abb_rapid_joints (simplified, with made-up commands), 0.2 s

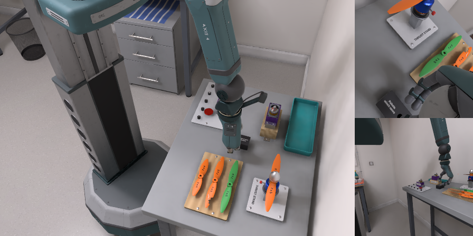R joints -7 70 92 14 67, 540 100 56, -26 53 -81, 43 -69 -58, 18, tips 15 30 124, 23 63 126, 6 63 125. Torso joints 905. Base. Camera 869 -433 844, -49 45 -75, 72 69 -6
MoveAbsJ [-7.5,70.3,92.3,14.1,67.3], v10, fine, tool0;
g_MoveTo 18.4;
Set_thumb [15.0,30.0,124.1];
Set_index [23.5,63.4,125.6];
Set_middle [6.2,63.4,125.4];
Set_torso [905.2];
Set_base [0.0,0.0,0.0];

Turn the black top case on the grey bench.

MoveAbsJ [-7.1,71.0,90.8,17.4,72.9], v80, fine, tool0;
g_MoveTo 18.7;
Set_thumb [15.0,30.0,124.0];
Set_index [23.5,63.5,125.9];
Set_middle [6.2,63.6,125.5];
